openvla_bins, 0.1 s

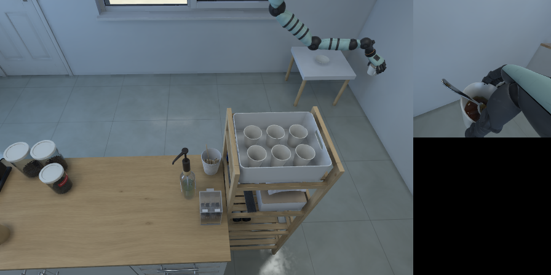R 1242 -519 1885, 32 38 87, 69 53 -49, 82, tips 14 -3 125, 25 94 125, 5 94 126, -15 90 122, -37 88 109. Base. Camera 2142, 1 -62 -78

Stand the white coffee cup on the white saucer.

128 128 128 128 128 128 176 128 128 128 128 128 128 128 128 128 128 128 128 128 128 128 141 119 141
